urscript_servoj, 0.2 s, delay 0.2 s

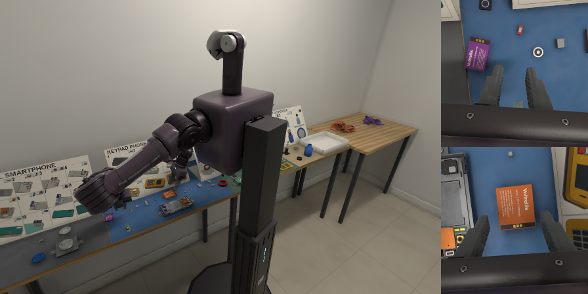R joints 41 27 -72 91 -54 -30 -127, 424 30 864, 11 40 -91, 96 -27 0, 63. L joints 12 68 -42 102 -39 -22 -108, 455 319 872, 38 -16 -91, -40 -91 0, 27. Torso joints 854. Base. Camera -496 679 1667, 59 -67 -45, -74 -67 2
servoj([0.7158, 0.4702, -1.2574, 1.5855, -0.9440, -0.5284, -2.2196]) # right
rq_move(110) # right
servoj([0.2099, 1.1933, -0.7357, 1.7874, -0.6833, -0.3775, -1.8865]) # left
rq_move(192) # left
set_torso([0.854])
set_base([0.000, 0.000, 0.0000])

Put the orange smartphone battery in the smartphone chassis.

servoj([0.7270, 0.3902, -1.2906, 1.4634, -0.8924, -0.5053, -2.2888]) # right
servoj([0.2399, 1.2031, -0.7214, 1.7000, -0.7063, -0.2859, -1.9346]) # left
